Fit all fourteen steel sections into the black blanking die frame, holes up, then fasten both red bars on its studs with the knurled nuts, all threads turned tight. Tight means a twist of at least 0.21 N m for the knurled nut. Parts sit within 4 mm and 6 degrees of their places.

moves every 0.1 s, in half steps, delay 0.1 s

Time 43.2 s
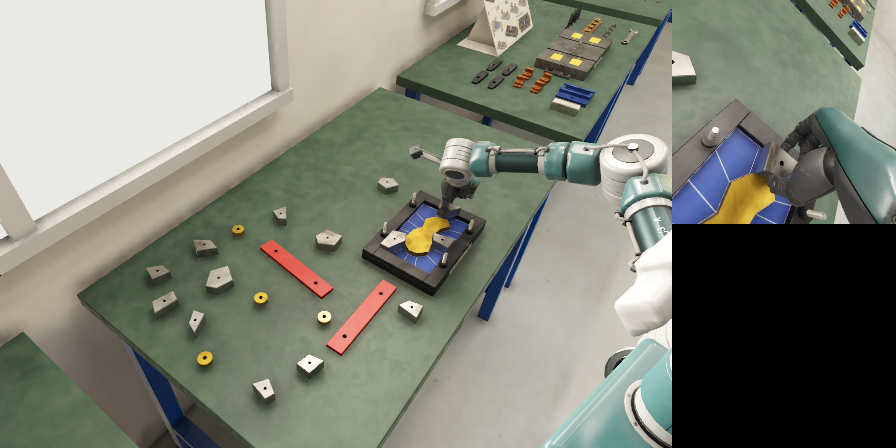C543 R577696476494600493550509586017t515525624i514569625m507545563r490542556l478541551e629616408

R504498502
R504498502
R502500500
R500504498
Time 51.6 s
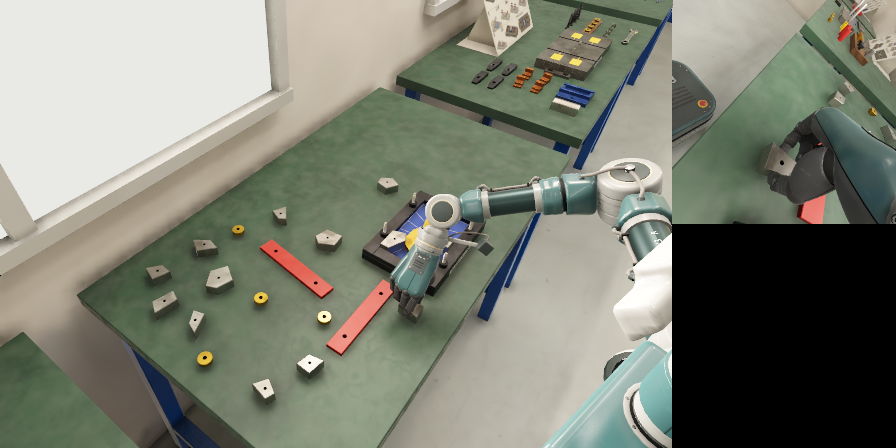C543 R547704403499600500442499418013t515527624i515568625m506544569r490540561l479539555e632627407

R500492498m500500497r500501497l500501498
R500480498
R500460502502508500500i503479493m500500497l500501498e510480499
R501438510502520500500e520470495
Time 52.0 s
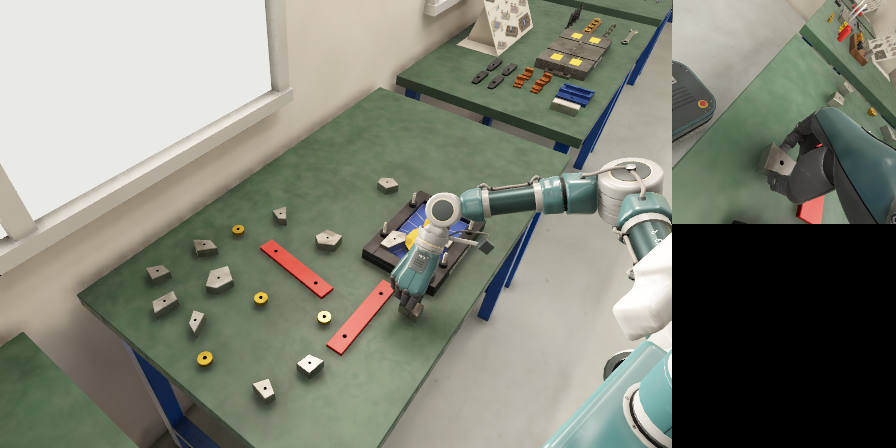C543 R547703403499600500443499418013t515527624i515568626m506544565r490540558l479540553e632627407

R501430522502536500500m500501498r499501499l500501499e535468490
R502440536500554502500e547474485
R503460544502568502500e549480483
R505480548502576500500r500502499e543482483
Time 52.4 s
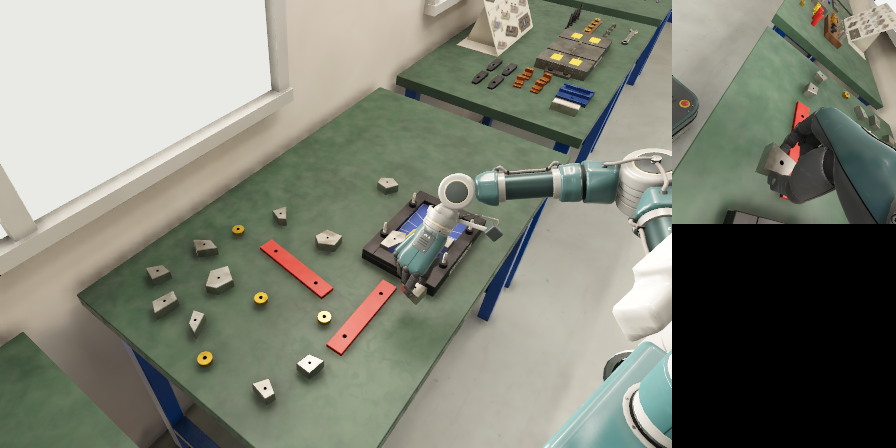C543 R547691408499600501424500435014t515527624i515567625m506545563r490541557l478541551e639621405

R505494550502578500500e539482484
R503498550504578502500
R503498548504578500500
R503496546504576500500
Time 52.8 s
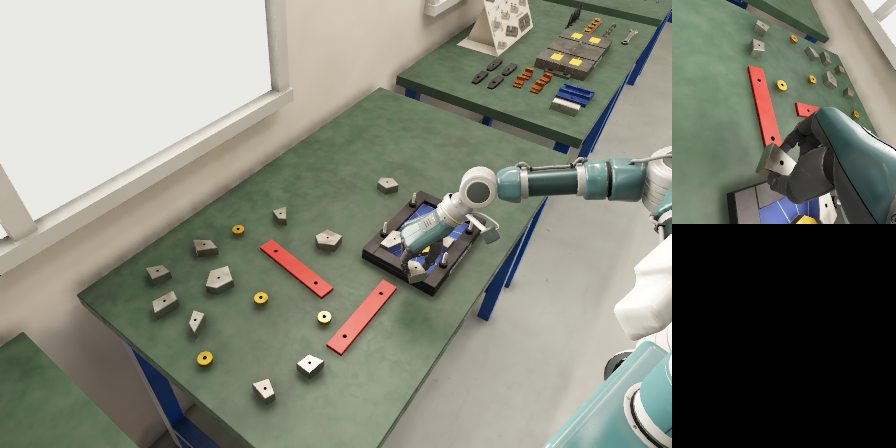C543 R548689419500600503401500484014t515527624i515567625m506545563r490543556l478542551e647617402

R503496548504576500500e506504498
R503496548504578500500e500522502
R505498552502580500500e488518507
R503496552504580500500e475506512
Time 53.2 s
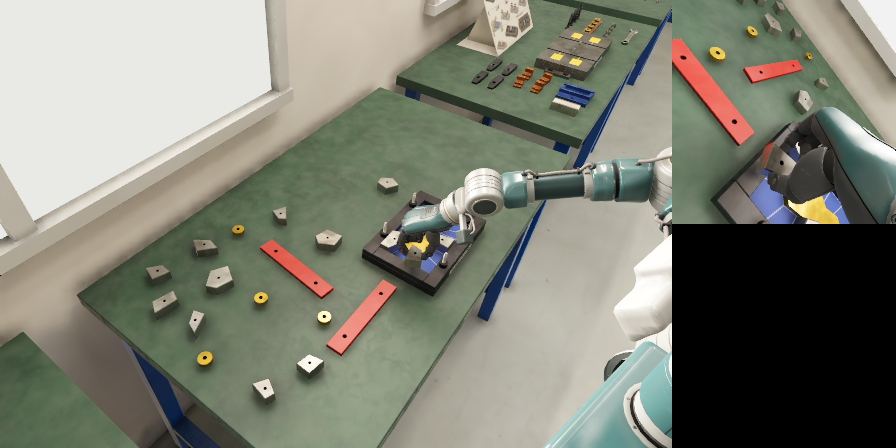C543 R549689429502600503407500537014t515527624i515567625m506545563r490543556l478542551e648617402

R503496550504578498500e465498514
R503498550504578498500e453498517
R503496552504580498500e441500520
R503496552502580496500e433500520
